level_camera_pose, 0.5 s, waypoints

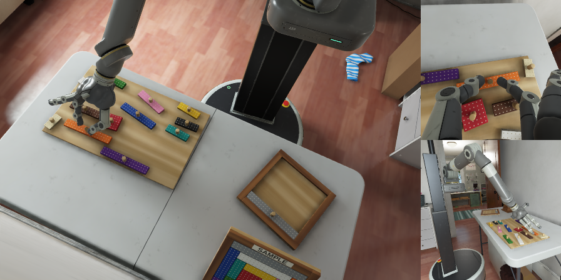R -306 958 487, -40 81 -44, -80 -7 60, 25, tips 0 -25 176, 30 122 159, 0 23 179, -30 122 159. Camera 1015, 9 90 42, 99 -10 0
R424740372460581456420493560025t500500500i500500500m500500500r500500500

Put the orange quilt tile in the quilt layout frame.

R423743372460581456420493560013t500506500i500503497m500495500r500503498
